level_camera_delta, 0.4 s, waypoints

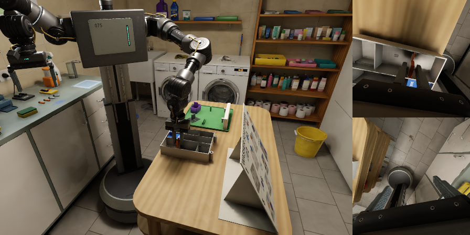R -535 261 747, 0 100 0, -92 0 -40, 110. L -2 592 831, 0 100 0, -96 0 29, 24. Base. Camera 1488, -1 48 88, 100 2 0

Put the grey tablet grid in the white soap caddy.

R500500500 L504460510500502500500 B500500500
